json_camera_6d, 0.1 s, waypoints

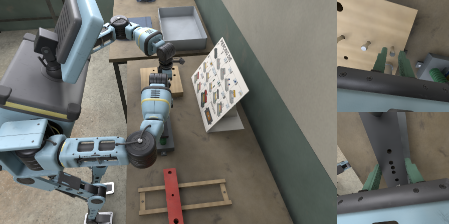R -37 19 1100, 1 67 75, 99 -9 7, 52. L -9 -151 1291, 1 66 75, 11 74 -66, 26. Base. Camera 1757, -1 -67 -75
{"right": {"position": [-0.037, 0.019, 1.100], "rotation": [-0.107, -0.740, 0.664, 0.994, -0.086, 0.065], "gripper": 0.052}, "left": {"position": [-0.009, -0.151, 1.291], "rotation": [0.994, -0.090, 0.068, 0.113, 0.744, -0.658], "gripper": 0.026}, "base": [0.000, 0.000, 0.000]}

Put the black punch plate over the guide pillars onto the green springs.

{"right": {"position": [-0.038, 0.017, 1.098], "rotation": [-0.105, -0.740, 0.664, 0.994, -0.083, 0.066], "gripper": 0.042}, "left": {"position": [-0.010, -0.150, 1.292], "rotation": [0.994, -0.092, 0.065, 0.112, 0.744, -0.659], "gripper": 0.024}, "base": [0.000, 0.000, 0.000]}
